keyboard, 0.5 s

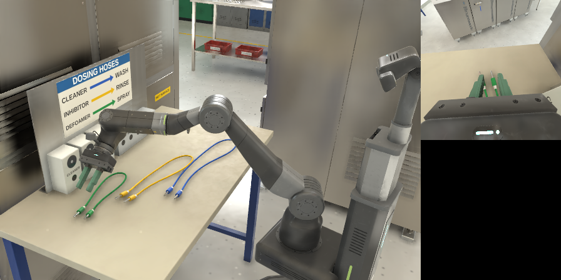R -387 782 1098, -33 59 -74, -91 0 41, 30. Base. Camera 1693, 2 48 88, 100 -3 0

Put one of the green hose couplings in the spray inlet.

> a7 f9 s1 q6
